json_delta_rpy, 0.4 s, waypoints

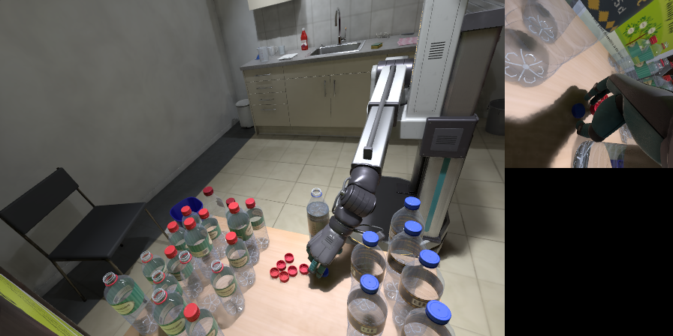R 181 858 748, 22 -9 -97, 41 91 1, 44, tips 15 18 121, 24 77 123, 6 77 123, -8 31 78, -18 32 70. Camera 60 1276 1409, 47 -70 -54, -88 -44 -20

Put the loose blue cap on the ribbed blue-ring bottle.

{"arm": {"position": {"x": 2.1, "y": 0.6, "z": -16.4}, "rotation": {"roll": 0.4, "pitch": 0.0, "yaw": 0.0}, "thumb": {"thumb_x": 0.0, "thumb_y": 0.8, "thumb_z": 0.1}, "index": {"index_x": 0.4, "index_y": -0.6, "index_z": 0.0}, "middle": {"middle_x": 0.1, "middle_y": -0.7, "middle_z": 0.3}, "ring": {"ring_x": -0.1, "ring_y": 0.4, "ring_z": -0.2}, "little": {"little_x": -0.3, "little_y": 0.4, "little_z": 0.8}}}
